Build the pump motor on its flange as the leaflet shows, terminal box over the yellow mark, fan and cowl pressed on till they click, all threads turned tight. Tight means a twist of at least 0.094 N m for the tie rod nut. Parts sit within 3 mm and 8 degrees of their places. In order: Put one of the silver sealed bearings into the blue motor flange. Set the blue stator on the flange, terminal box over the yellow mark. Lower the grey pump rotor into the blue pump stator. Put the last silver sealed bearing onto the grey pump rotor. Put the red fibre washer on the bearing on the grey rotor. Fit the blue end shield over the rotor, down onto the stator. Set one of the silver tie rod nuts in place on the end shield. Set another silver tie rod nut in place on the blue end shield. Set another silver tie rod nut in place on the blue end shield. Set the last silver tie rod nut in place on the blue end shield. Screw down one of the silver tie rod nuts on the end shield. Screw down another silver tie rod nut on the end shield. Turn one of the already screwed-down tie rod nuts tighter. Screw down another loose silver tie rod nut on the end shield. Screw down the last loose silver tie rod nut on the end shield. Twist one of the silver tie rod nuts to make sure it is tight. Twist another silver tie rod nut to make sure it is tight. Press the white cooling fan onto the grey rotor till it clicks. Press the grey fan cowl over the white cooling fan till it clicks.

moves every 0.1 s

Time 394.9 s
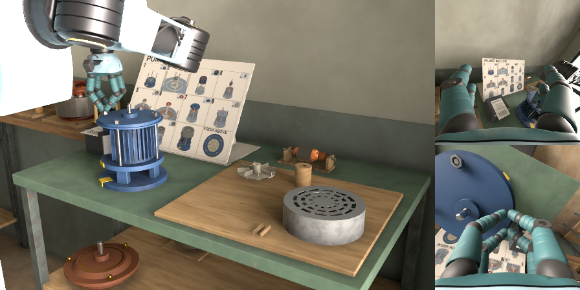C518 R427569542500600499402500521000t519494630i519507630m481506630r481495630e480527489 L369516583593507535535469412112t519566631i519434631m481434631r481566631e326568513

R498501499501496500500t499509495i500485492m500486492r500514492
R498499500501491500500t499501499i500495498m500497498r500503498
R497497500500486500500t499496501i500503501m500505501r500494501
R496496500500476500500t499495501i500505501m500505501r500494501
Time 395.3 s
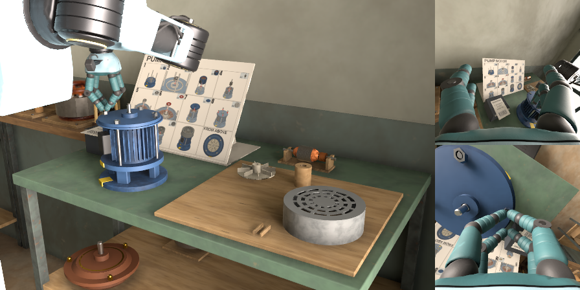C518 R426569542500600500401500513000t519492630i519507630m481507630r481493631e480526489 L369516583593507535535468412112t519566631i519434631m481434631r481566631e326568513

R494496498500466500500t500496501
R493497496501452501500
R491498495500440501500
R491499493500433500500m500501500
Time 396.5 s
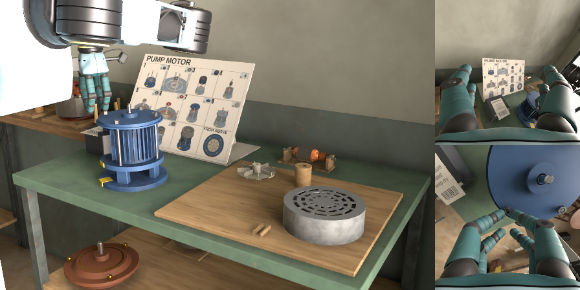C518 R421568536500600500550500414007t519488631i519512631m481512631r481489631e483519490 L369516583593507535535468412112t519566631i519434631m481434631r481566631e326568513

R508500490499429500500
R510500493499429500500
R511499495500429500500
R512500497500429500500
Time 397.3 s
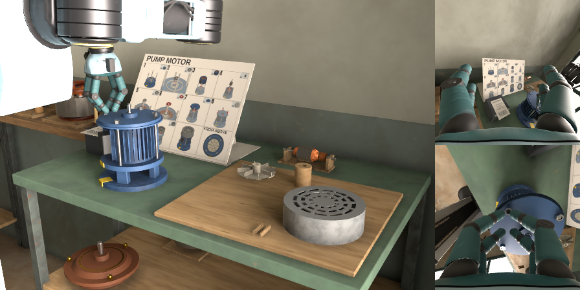C518 R429568534500600500571500570007t519488631i519512631m481512631r481489631e489514487 L369516583593507535535468412112t519566631i519434631m481434631r481566631e326568513

R507500508500429500500
R505500509500429501500
R503501510500430500500
R500502508500439500500
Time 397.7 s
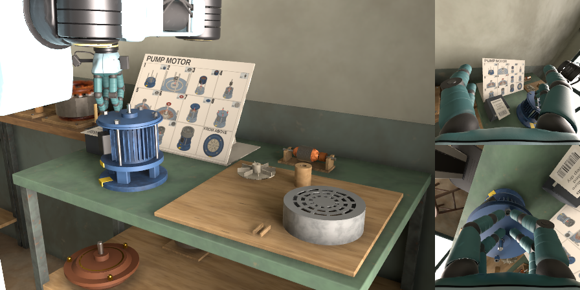C518 R430569538500600500495500600007t519488631i519512631m481512631r481489631e488512487 L369516583593507535535468412112t519566631i519434631m481434631r481566631e326568513

R499503506500451500500
R499502503500470500500
R500501501500485500500
hold
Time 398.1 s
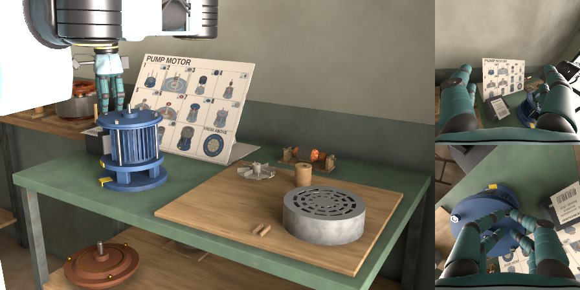C518 R430569540500600500460500592007t519488631i519512631m481512631r481489631e487512488 L369516583593507535535468412112t519566631i519434631m481434631r481566631e326568513

hold
hold
R500500498501503500500t500505500i500495500m500495500r500506500
R501501497501508500500
R501502496500517500500t500501500i500500499m500495500r500506500
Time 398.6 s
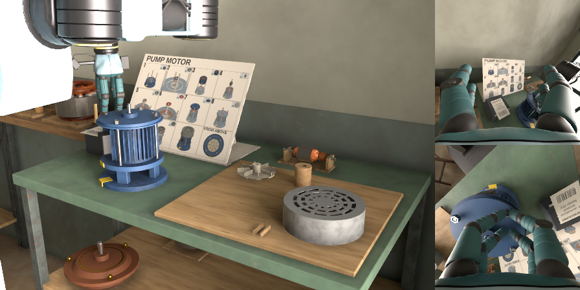C518 R430569539500600500462500592004t519490632i519510631m481509631r481491632e487512488 L369516583593507535535468412112t519566631i519434631m481434631r481566631e326568513

R501503494500528500500t500503499i500498499m500498499r500502499e502507498
R501503492500545500500t500508497i500489496m500490496r500510495
R500503489500559500500t500508497m500492496r500509495
R499503488500569500500m500492496r500509496
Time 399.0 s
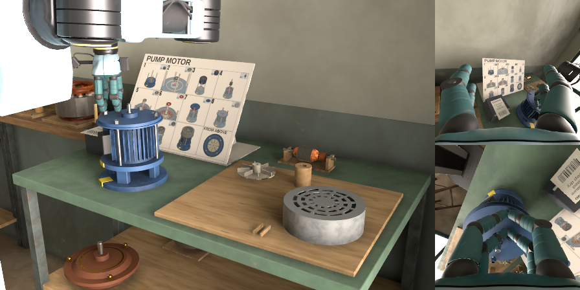C518 R430569537499600500508500600000t519494630i519508631m481506631r481495631e488514487 L369516583593507535535468412112t519566631i519434631m481434631r481566631e326568513

R497504487500573500500t500506498i500490496m500491496r500510496
R495504488500574499500t500507497i500488495m500489495r500511495
R493504489499574500500i500487495r500512494
R491504491499574500500t500508496i500486494m500487494r500513493
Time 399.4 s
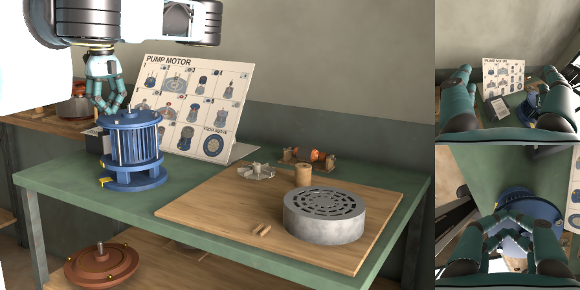C518 R428569534500600501582499558000t519494630i519508631m481506631r481495631e489515487 L369516583593507535535468412112t519566631i519434631m481434631r481566631e326568513

R490504493499573500500t500509496i500485493m500486493r500514493
R489504495499573500500t500510495i500483492m500485492r500515492
R488504498499573500500t500511495i500482491m500484491r500517491e488512505
R489504500499574501500t500511494i500481490m500482490r500518490
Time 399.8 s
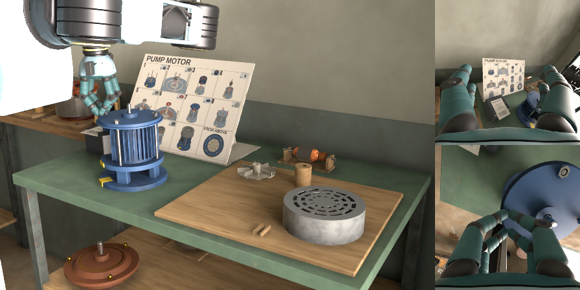C518 R424570534501600501597500474000t519494630i519508631m481506630r481495631e486517488 L369516583593507535535468412112t519566631i519434631m481434631r481566631e326568513

R489504502499574501500t499512494i500480490m500481490r500519489
R491504504499574501500t499513493i500479489m500480489r500520488
R492504506499573501500
R494504507499573501500
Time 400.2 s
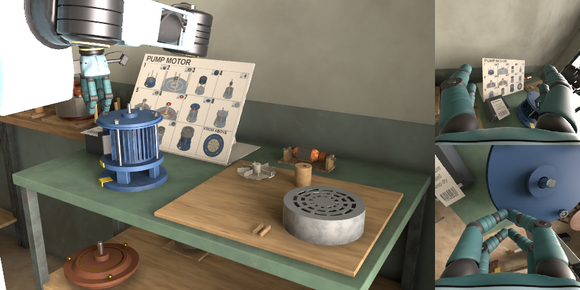C518 R422570536501600501541500409000t519494630i519508630m481506630r481495630e482520490 L370516583593507535535468412112t519566631i519434631m481434631r481566631e327568512

R496504508500573501500
R499504508500574501500
R501504509500574501500e493513500
R503504508500574502500
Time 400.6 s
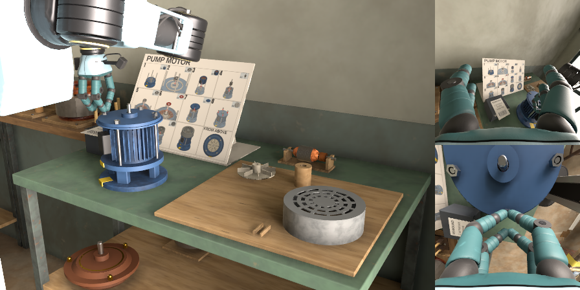C518 R422570540501600500457500410000t519493630i519507630m481506630r481495630e479522491 L369516583593507535535469412112t519566631i519434631m481434631r481566631e326568513

R505504507501574501500
R507504505501574501500
R508504504501572501500
R508504502501563501500
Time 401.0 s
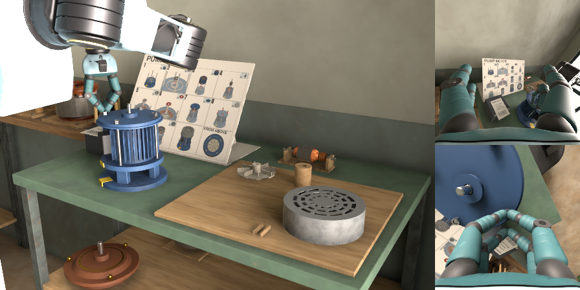C518 R425570542501600499403500476000t519493630i519507630m481506630r481495630e479526490 L369516583593507535535469412112t519566631i519434631m481434631r481566631e326568513

R507504501501550501500
R504504500501531500500
R502504500501516500500
hold
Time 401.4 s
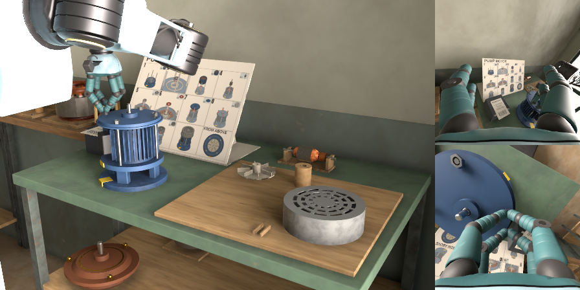C518 R426570542500600500402500519000t519493630i519507630m481506630r481495630e479528489 L369516583593507535535469412112t519566631i519434631m481434631r481566631e326568513

hold
hold
R499502501500498500500
R499501501500496500500t500510495i500485492m500486492r500514492
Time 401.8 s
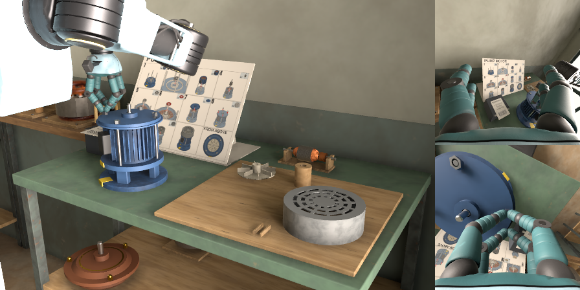C518 R426570542500600499402500521000t519493630i519507630m481506630r481495630e479528489 L369516583593507535535469412112t519566631i519434631m481434631r481566631e326568513

R498499501501491500500t500502499i500496498m500497498r500503498
R497497500501486501500t500496500i500504500m500505500r500494500
R496496500501476501500t499496501i500505501m500505501r500494501
R494496498500466500500t499496501
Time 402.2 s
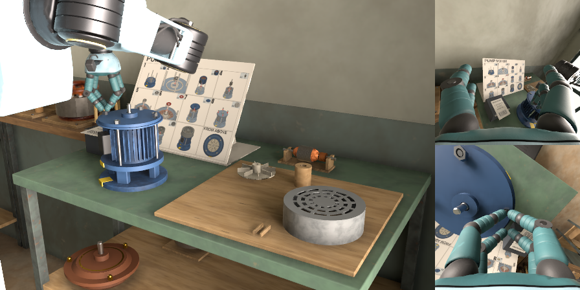C518 R426569543500600499400500510001t519491630i519508630m481508630r481492630e479527489 L369516583593507535535468412112t519566631i519434631m481434631r481566631e326568513

R493497496501452500500
R491498495500440500500t500499500
R491499493500432500500r500499500
R492499492500430500500e499494502
